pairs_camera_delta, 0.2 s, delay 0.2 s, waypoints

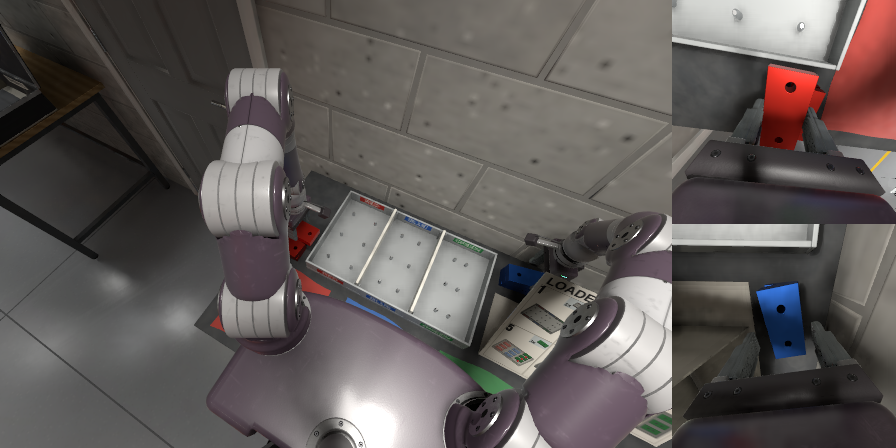R 557 140 828, 0 50 86, 30 -82 48, 74. L -111 12 895, 0 50 86, -50 75 -44, 54. Base. Camera 876, 0 -51 -86

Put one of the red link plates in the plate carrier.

R: position x=+0 y=+0 z=+0 rotation rx=+0.0 ry=+0.1 rz=-0.6 | L: position x=+83 y=-27 z=+13 rotation rx=+0.1 ry=+0.7 rz=+0.7 grip=-10 | base forward=+1 left=+0 turn_left=+0.0
